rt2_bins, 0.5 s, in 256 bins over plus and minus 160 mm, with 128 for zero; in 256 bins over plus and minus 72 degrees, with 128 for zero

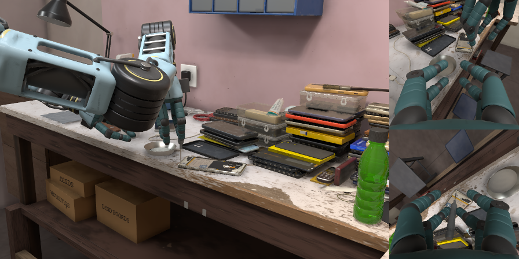R 528 -202 792, 5 -14 -99, 54 83 -9, 44, tips 19 -30 131, 19 30 131, -19 10 129, -19 -14 131. L 514 -62 777, 52 -74 -42, -82 -57 0, 20, tips 19 18 131, 19 -18 131, -19 -18 131, -19 18 131. Camera -100 -897 1070, 68 68 -27, 71 -71 1

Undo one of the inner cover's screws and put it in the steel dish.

0 128 128 124 128 128 128 155 128 128 128 128 128 128 128 128 128 128 128 128 128 128 128 128 128 128 209 128 128 128 128 128 128 128 128 128 128 128 128
